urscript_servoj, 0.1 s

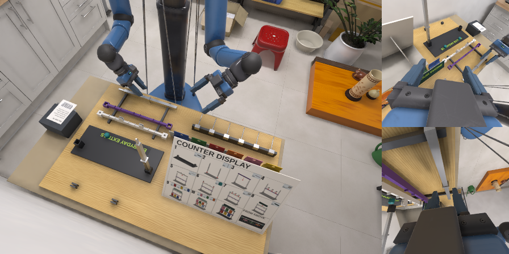R joints -9 -10 117 33 -94 114, 385 -47 938, 10 56 -82, -99 16 -1, 35. L joints 29 9 118 60 -106 -56, 507 239 1111, 46 -69 -56, -83 -55 0, 94. Torso joints 762. Base. Camera 985 257 1763, -48 -4 -88, -18 98 5
servoj([-0.1500, -0.1767, 2.0460, 0.5746, -1.6414, 1.9893]) # right
rq_move(160) # right
servoj([0.5023, 0.1612, 2.0522, 1.0412, -1.8533, -0.9787]) # left
rq_move(0) # left
set_torso([0.762])
set_base([0.000, 0.000, 0.0000])

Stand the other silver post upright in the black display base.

servoj([-0.1482, -0.1828, 2.0252, 0.5741, -1.6210, 1.9772]) # right
set_base([0.000, 0.000, -0.0003])
